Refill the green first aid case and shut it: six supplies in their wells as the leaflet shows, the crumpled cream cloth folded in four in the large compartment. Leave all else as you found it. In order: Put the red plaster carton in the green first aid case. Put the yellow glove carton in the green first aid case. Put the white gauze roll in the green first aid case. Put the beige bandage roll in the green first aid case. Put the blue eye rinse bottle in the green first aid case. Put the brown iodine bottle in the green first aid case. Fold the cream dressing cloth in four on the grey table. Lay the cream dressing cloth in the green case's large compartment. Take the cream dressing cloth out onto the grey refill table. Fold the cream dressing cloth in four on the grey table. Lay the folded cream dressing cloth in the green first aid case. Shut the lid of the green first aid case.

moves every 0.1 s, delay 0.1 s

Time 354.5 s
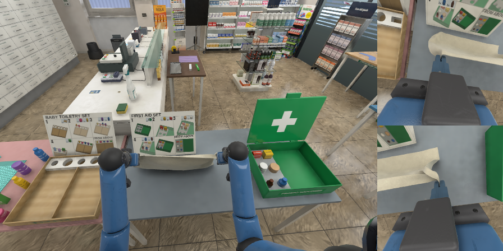C543 R539672360496591541600500509002e548659270 L433657351496585553600500508002e441659262

R501533458497501499500 L501535459491500500500
R501533459497500500500 L501535460491499500500
R502533461497500500500 L501534461491499499500
R502531463497500500500 L501532463492500499500
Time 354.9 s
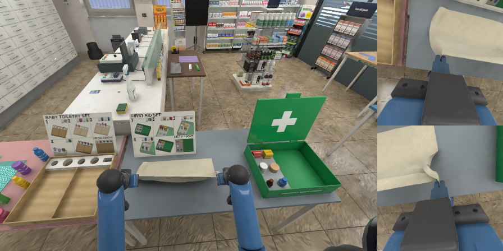C543 R539686342497593537600500508002e550662249 L433672333496591542600500508002e442662243

R502525470498500500500 L501525470494500500500
R501517480498500500500 L500517479495500500500
R501509490 L500509489
hold
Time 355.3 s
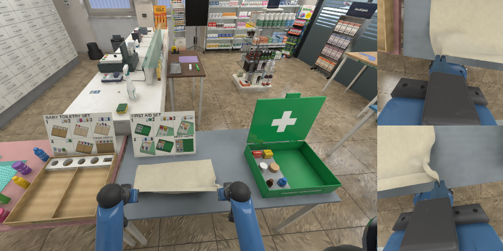C543 R540696331497594534600501509002e552661234 L434682321497594534600500508002e443661230

L500500501500499500500
hold
hold
hold
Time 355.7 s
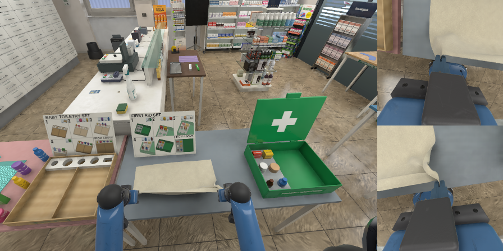C543 R540696330497594534600501509002e552660233 L434682321497594534600500508002e444661229

hold
hold
R500500502 L499501502499500500500
R498502511497500499500 L496505511497500500500
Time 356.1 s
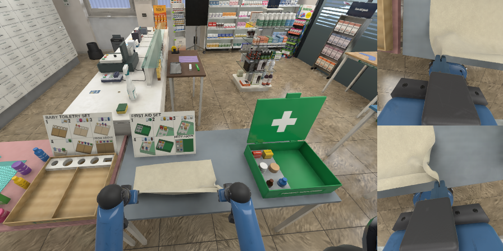C543 R540696330497594534600501509002e552660233 L434682321497594534600500508002e444661229

R495504521494500499500 L494509522494500500500
R492505532491501499500 L491514533491500499500
R491507539489501499500 L489518541489500499500
R491508541489501499500 L489520543490500499500
